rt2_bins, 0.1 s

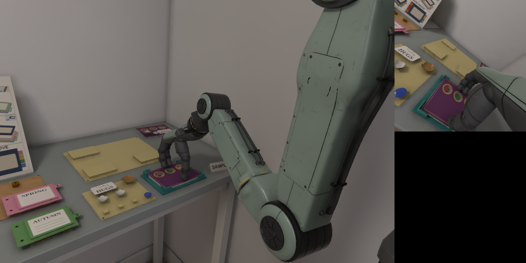R 523 -38 32, 0 0 -100, 100 6 0, 72, tips 19 10 149, 30 101 150, 8 101 150, -13 48 80. Base. Camera -110 393 461, 72 -58 -37, -60 -80 8

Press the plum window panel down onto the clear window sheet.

0 128 128 127 128 128 128 105 128 128 128 128 127 128 128 128 128 128 128 128 128 128 128
